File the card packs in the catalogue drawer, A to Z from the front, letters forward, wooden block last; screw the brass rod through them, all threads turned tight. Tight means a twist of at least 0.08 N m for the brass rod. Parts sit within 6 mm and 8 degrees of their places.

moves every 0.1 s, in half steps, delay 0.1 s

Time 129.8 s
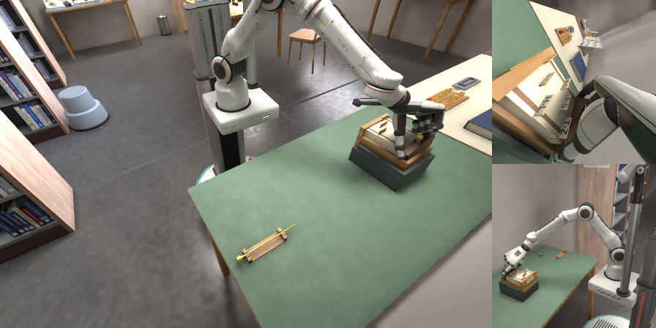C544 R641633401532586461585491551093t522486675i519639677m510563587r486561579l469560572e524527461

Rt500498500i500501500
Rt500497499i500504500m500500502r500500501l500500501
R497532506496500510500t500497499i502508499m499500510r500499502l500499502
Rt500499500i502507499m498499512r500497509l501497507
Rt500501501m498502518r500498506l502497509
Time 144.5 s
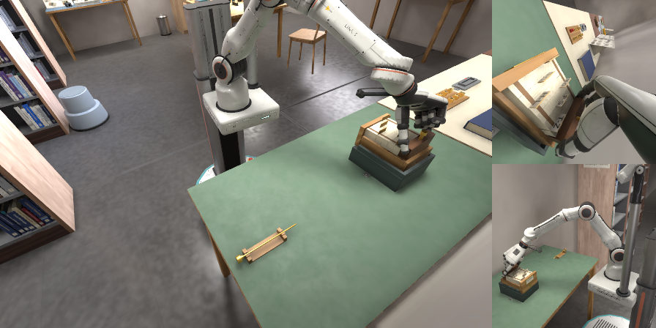C544 R639630401523586454584506555085t521495677i521638678m509564589r486561579l468560572e523525464

R497500503497500500500
hold
hold
R497506503499500501500
R499514504
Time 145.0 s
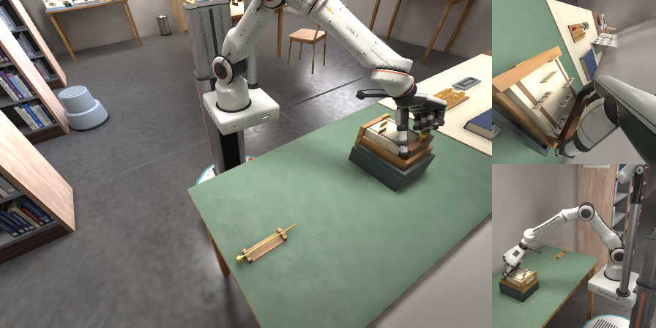C544 R639631401523585453584508554085t521495677i521639678m509564589r486561579l468560572e524526464

R499518504499500501500
R497516503
R496512502
R496508502
hold
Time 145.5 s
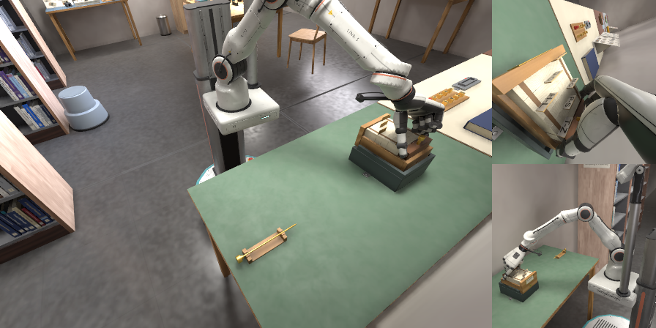C544 R640635401522585453584509554085t520495677i520638678m509564589r486561579l468560572e525527463

hold
hold
Rt500508501i501491502
Rt500501500i500500501
Rt500499500i500501500
R496504499t500498500i501500500
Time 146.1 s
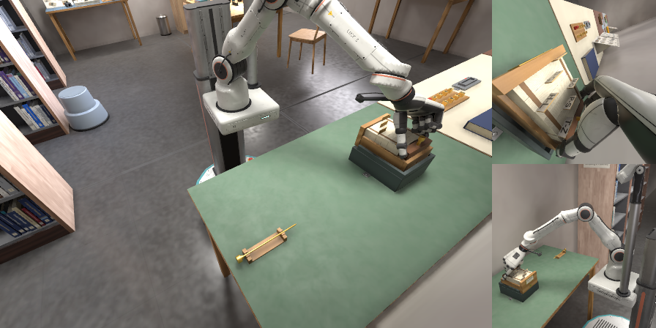C544 R640635402522585453584508554087t520495677i519641678m509564589r486561579l468560572e526527463

R496504499t500497500i501500500
Rt500497500i501501500
Rt501492499i502506499m500498506r500497504l501498504
Ri502507499m500497510r500498504l500499505
Ri503506498m500497511r500497509l501498504
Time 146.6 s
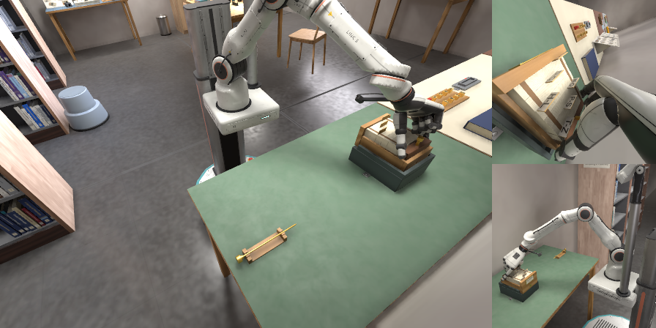C544 R640636401522585453584508554098t520486676i521649676m509562595r486559583l469558575e526527463

Rt501498500m500500509r500499506l502497505
Rm500502505l501497505
Rm500501504r500500503l500500503
Rm500500504r500500503l500500503
Rr500500503
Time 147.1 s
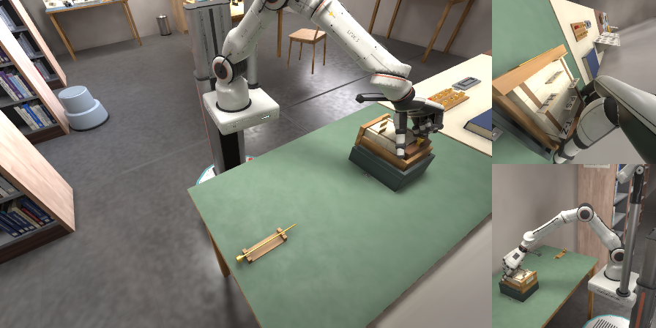C544 R640636402522585453584509554100t521484675i522649676m509562604r486558590l469556581e526527463

Ri501501500m499500503r500500503l501500502
Rr500499502l501500502
R494496500m500501501
R496492499m500500499
R497484500
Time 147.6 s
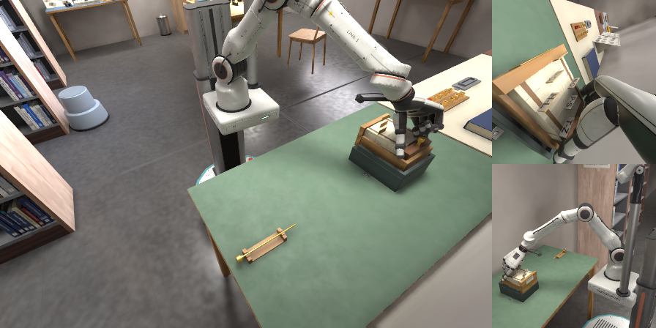C544 R639635401521585452584509554101t521484675i522651676m509562608r486557594l470555584e526527463

R497474500i500498501m500500498
R497464500
R497458500i499499500
R499458501
R499464501
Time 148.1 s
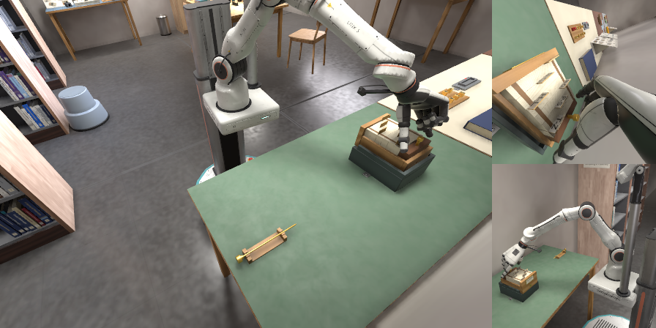C544 R639626401522585452584509554100t521484675i522648676m509562606r486557594l470555585e523525465

R499474501
hold
hold
hold
R497496500
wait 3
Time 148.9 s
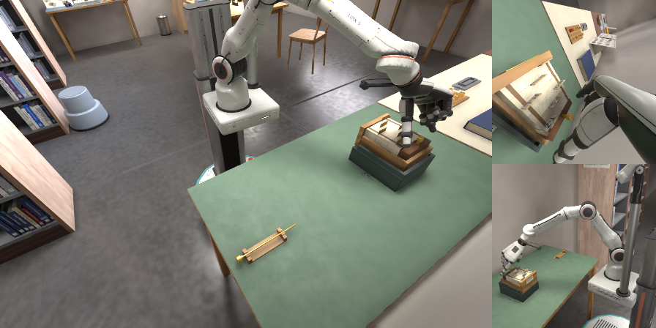C544 R640623401522585452584509554100t521484675i522648676m509562606r486557594l470555585e522524466

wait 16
R497484503
R497468503
R497452500
R497444500
R497446500
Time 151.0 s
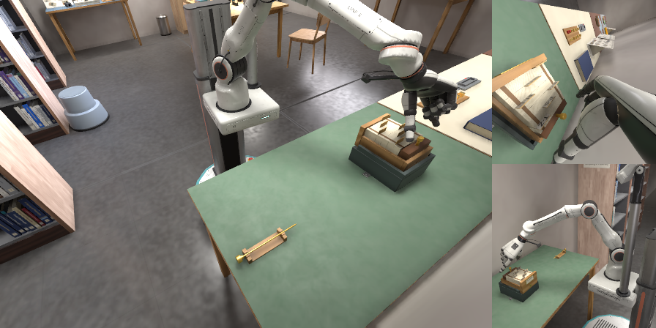C544 R639616401522585452584509554100t521484675i522648676m509562606r486557594l470555585e521523467

R499452501
R496470502
R497480500
hold
hold
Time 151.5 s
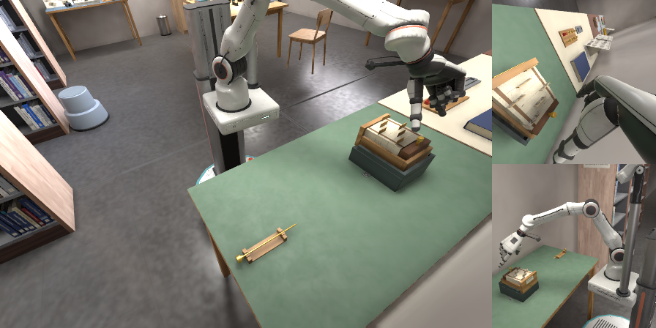C544 R639607401522585452584509554100t521484675i522649676m509562606r486557594l470555585e519521468

hold
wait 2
Ri503500500m500500510
Ri507500501m498512540
Ri509500501m499551565
Ri508500501m500582555
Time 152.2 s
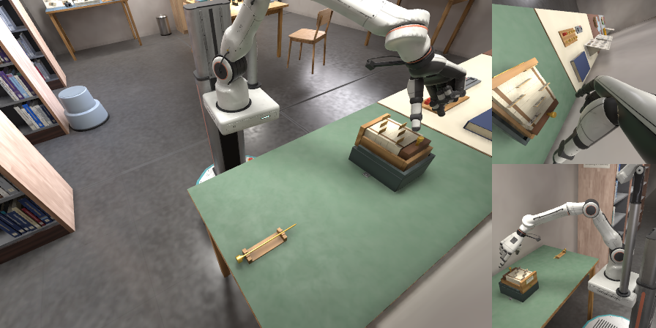C544 R639607401522585452584509554103t521484675i527649676m507567636r486557594l470555585e519521468

Rm502560527
Rm502532503
Ri501501500m501513499
hold
B500499500
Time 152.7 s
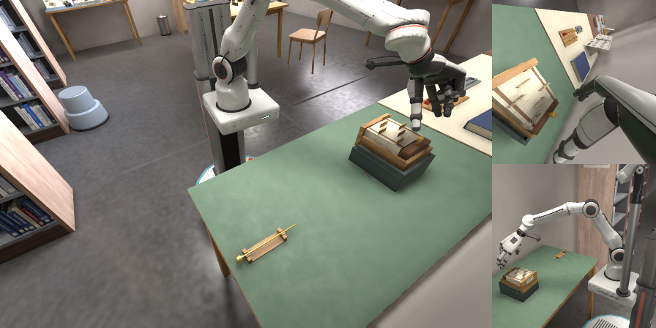C544 R639607401522585452584509554136t521484675i533648677m509646678r486557594l470555585e519521468

B501494500
Rm500501500 B502487500
B503479500
B504471500
R496496502 B505464500
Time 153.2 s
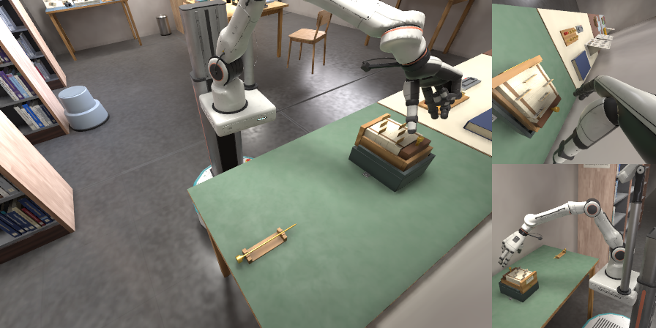C544 R634607398521585452584509554136t521484675i534649677m509649678r486557594l470555585e514521465

B506458500
B507452500
B508446500
B508441500
B508438500
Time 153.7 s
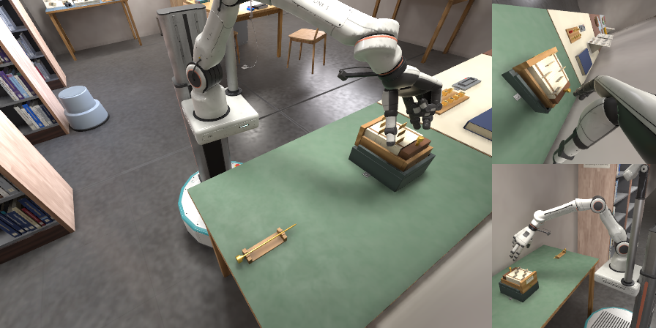C544 R612607384521585452584509554136t521484675i534649677m509649678r486557594l470555585e494521453

B509434500
B510432499
B510429499
B510428500
B510428500
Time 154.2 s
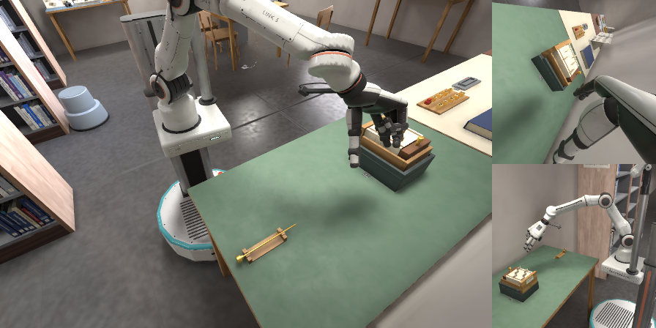C544 R580607365521585452584509554136t521484675i534649677m509649678r486557594l470555585e463521434

B510430500
B510431500
B509436500
B509438500
B508443500
